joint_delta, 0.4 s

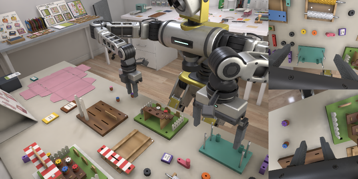R joints 100 41 -101 129 -87 82 -95, 322 -118 91, 0 1 -100, -4 100 1, 34. L joints 110 73 -92 110 -79 104 -142, 380 344 197, 0 0 -100, 0 -100 0, 110. Torso joints 296. Base. Camera 770 544 617, -48 -69 -54, -77 63 -12

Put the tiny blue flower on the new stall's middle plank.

R491672461490465500358500 L500499500499500501500500 B500500500
